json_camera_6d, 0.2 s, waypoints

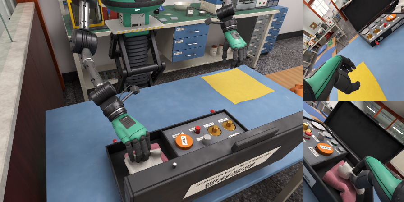R -23 162 595, 23 90 37, 65 14 -75, 0, tips 15 41 123, 16 57 126, 3 54 125, -12 49 122, -27 50 109. L 352 -173 888, 0 81 59, -38 -55 75, 39, tips 14 -20 124, 21 -75 126, 4 -74 125, -12 -74 122, -28 -76 109. Base. Camera 546, 1 -79 -61
{"right": {"position": [-0.023, 0.162, 0.595], "rotation": [0.728, -0.408, 0.552, 0.648, 0.143, -0.748], "gripper": 0.000, "thumb": [0.015, 0.041, 0.123], "index": [0.016, 0.057, 0.126], "middle": [0.003, 0.054, 0.125], "ring": [-0.012, 0.049, 0.122], "little": [-0.027, 0.050, 0.109]}, "left": {"position": [0.352, -0.173, 0.888], "rotation": [-0.926, 0.225, -0.302, -0.377, -0.547, 0.748], "gripper": 0.039, "thumb": [0.014, -0.020, 0.124], "index": [0.021, -0.075, 0.126], "middle": [0.004, -0.074, 0.125], "ring": [-0.012, -0.074, 0.122], "little": [-0.028, -0.076, 0.109]}, "base": [0.000, 0.000, 0.000]}

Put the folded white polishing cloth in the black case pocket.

{"right": {"position": [-0.025, 0.163, 0.601], "rotation": [0.730, -0.407, 0.549, 0.643, 0.134, -0.754], "gripper": 0.000, "thumb": [0.020, 0.070, 0.108], "index": [0.020, 0.036, 0.117], "middle": [0.004, 0.045, 0.120], "ring": [-0.012, 0.049, 0.122], "little": [-0.027, 0.050, 0.109]}, "left": {"position": [0.352, -0.173, 0.888], "rotation": [-0.926, 0.225, -0.302, -0.377, -0.547, 0.748], "gripper": 0.040, "thumb": [0.015, -0.019, 0.124], "index": [0.021, -0.075, 0.126], "middle": [0.004, -0.073, 0.125], "ring": [-0.012, -0.074, 0.122], "little": [-0.028, -0.076, 0.109]}, "base": [0.000, 0.000, 0.000]}
